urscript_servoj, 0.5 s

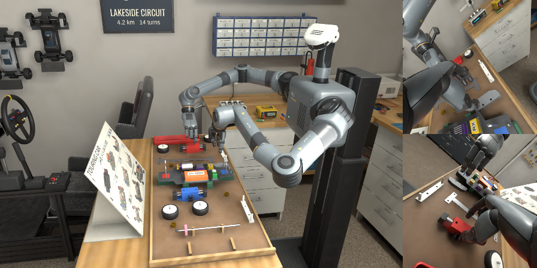R joints 68 71 -71 93 125 -63 -68, 568 -216 81, 0 0 -100, -3 100 0, 19, tips 17 22 123, 26 71 125, 6 44 74, -13 40 66. L joints 50 42 -50 121 74 -69 -6, 462 -44 119, 0 0 -100, -12 99 0, 47, tips 17 -16 124, 27 -80 125, 6 -80 125, -13 -40 66. Torso joints 664. Base. Camera 670 1166 737, -10 -91 -41, -99 10 1
servoj([1.1797, 1.2443, -1.2405, 1.6187, 2.1881, -1.0982, -1.1811]) # right
rq_move(206) # right
set_thumb([0.017, 0.022, 0.123]) # right
set_index([0.026, 0.071, 0.125]) # right
set_middle([0.006, 0.044, 0.074]) # right
set_ring([-0.013, 0.040, 0.066]) # right
servoj([0.8740, 0.7379, -0.8714, 2.1103, 1.2845, -1.2106, -0.1076]) # left
rq_move(130) # left
set_thumb([0.017, -0.016, 0.124]) # left
set_index([0.027, -0.080, 0.125]) # left
set_middle([0.006, -0.080, 0.125]) # left
set_ring([-0.013, -0.040, 0.066]) # left
set_torso([0.664])
set_base([0.000, 0.000, 0.0000])

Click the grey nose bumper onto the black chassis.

rq_move(205) # right
set_index([0.025, 0.071, 0.125]) # right
set_ring([-0.013, 0.041, 0.066]) # right
servoj([0.8558, 0.7371, -0.8859, 2.1067, 1.2601, -1.1941, -0.1086]) # left
rq_move(131) # left
set_thumb([0.017, -0.015, 0.124]) # left
set_index([0.027, -0.079, 0.125]) # left
set_middle([0.006, -0.079, 0.124]) # left
set_ring([-0.013, -0.040, 0.067]) # left
set_base([0.000, 0.000, -0.0002])
